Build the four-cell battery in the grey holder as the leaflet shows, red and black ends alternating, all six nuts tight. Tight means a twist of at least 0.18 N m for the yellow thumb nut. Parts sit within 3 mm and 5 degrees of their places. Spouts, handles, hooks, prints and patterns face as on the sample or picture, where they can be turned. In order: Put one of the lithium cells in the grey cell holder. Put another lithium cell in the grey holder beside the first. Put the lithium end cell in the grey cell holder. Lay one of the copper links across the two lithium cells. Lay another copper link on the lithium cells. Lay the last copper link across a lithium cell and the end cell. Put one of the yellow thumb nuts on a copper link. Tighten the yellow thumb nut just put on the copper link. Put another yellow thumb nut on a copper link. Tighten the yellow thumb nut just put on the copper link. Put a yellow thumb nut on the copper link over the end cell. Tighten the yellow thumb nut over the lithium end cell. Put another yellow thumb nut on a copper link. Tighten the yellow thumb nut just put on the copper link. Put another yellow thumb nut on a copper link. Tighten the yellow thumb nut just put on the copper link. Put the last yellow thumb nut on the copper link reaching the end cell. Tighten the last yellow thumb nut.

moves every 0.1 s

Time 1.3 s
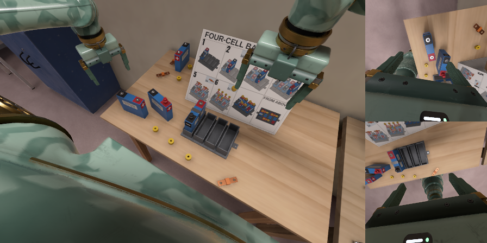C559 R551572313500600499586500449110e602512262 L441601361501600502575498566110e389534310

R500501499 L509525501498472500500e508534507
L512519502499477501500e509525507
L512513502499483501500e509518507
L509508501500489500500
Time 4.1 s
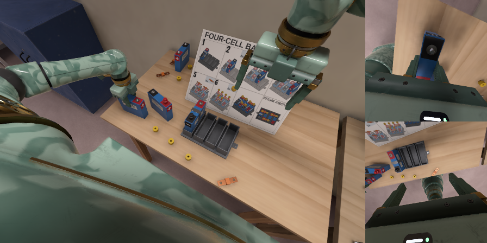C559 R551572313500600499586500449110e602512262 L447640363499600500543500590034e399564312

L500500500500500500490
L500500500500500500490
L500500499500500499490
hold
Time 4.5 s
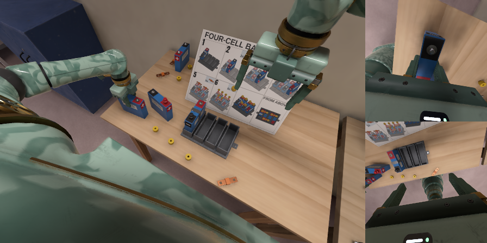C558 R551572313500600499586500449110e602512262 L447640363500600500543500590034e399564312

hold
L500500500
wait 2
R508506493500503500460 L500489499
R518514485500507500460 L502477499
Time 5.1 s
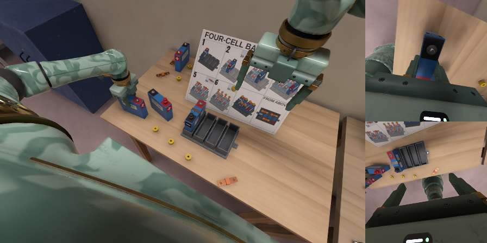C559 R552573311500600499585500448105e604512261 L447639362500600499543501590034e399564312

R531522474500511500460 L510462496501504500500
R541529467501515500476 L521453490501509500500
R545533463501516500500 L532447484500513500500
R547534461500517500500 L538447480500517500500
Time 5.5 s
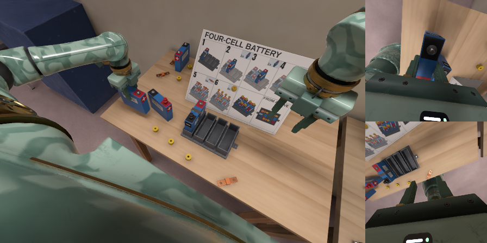C559 R568585299500600500573500432050e619519248 L454622359500600500553500585034e398557315

R547534461500518500500 L542451478500521499500
R546534462500517499500 L544456477500523499500
R544533464500516499500 L547461478500526499500
R541531467500515500500 L551466479500530499500
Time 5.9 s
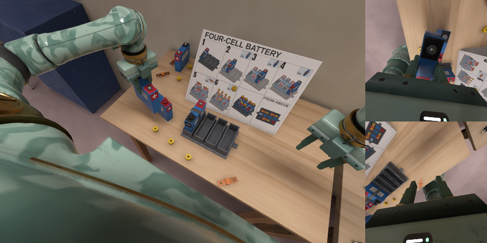C559 R588600283500600501553500415050e631528227 L472604349500600500578500562034e406558322

R531523474500512500500 L555475481500532499500
R521515483499508500500 L558482482500533499500
R510507492 L558488484500534499500e553504523
R503501498500501499500 L557492485500534499500e553500519
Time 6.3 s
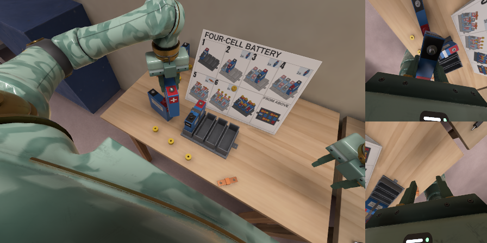C559 R597607275499600500542500409050e634532216 L496596342500600500598500518034e427561333

L557496485500533499500e555503513
R499499499 L556499484500533499500
L549506486501530499500
L541514489501526499500
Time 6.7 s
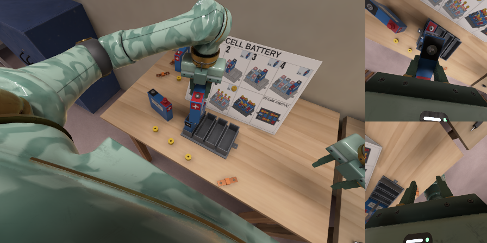C559 R597607275500600500541500409050e633532216 L519597336500600500595500470034e450564336

L529526494500520500500e528522489
L518535499500514500500e517528484
L508541503500508500500e506533481
L501541504
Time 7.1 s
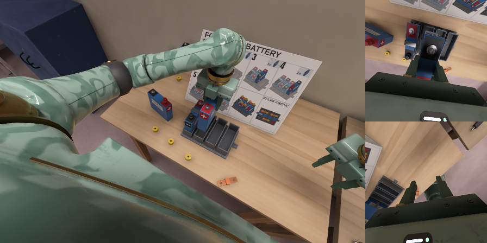C559 R597607275500600500542500409050e634532216 L529612335500600501586500449034e459576329

L498532503
L497520502
L498509501
hold
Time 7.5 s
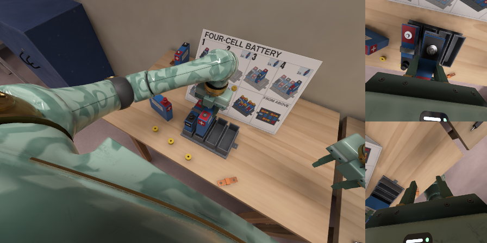C559 R597607275500600500542500409050e634532216 L529622336500600501586500449034e458582325

hold
hold
L500505501500500499500
L501513502
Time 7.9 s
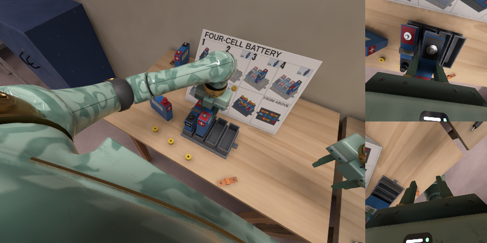C559 R597607275500600500542500409050e634532216 L529625337501600500586499449034e458583324

L500517501
L500516500
L499519499e500512488
L499522499e500513487
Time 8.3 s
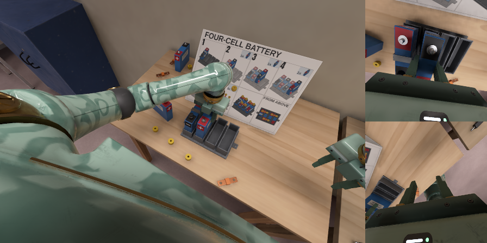C559 R597607275500600500542500409050e634532216 L529634337501600500586499449034e459588320

L499518499e500508491
L499511499500500500500e500504496
L500504499e499501498
Le499501499
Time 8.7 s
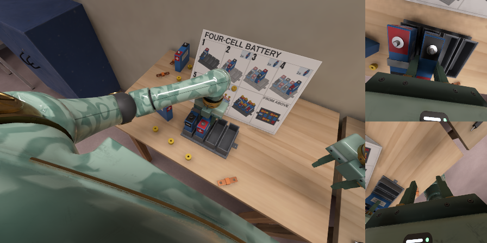C558 R597607275500600500542500409050e634532216 L529638338501600501586500449034e459590318

hold
L499501500
L500498500500500500500
hold
hold
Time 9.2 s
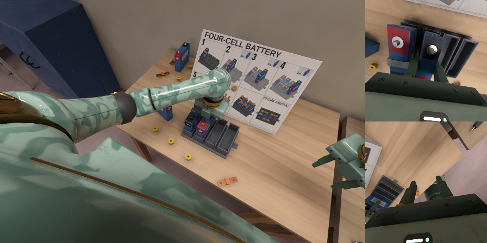C559 R597607275500600500542500409050e634532216 L529638337501600501586500449034e459590317

hold
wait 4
L500497499500500500510
L500499499500500500507
hold
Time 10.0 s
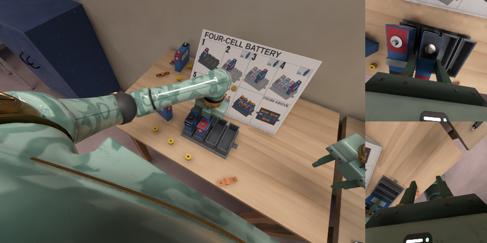C558 R597607275500600500542500409050e633532216 L529638337501600501586500449041e459590318

L498495500
L498487500500500499500
L499474501
L500462502499501500531
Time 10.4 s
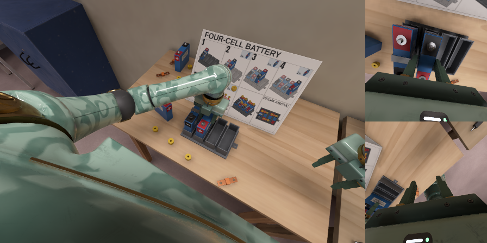C559 R597607275500600500542500409050e634532216 L529632337502600501586499449041e458588320

L501455501
L500451500499500501500
L499457499499499502500
L499469499
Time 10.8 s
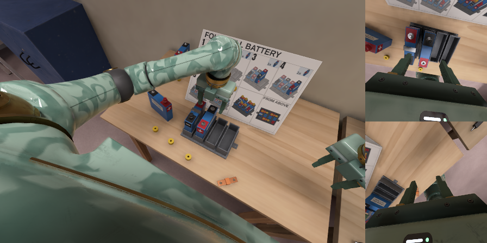C559 R597607275500600500542500409050e634532216 L529613338501600501586500448072e459577329

L499483499499499501500
L499493499
hold
hold
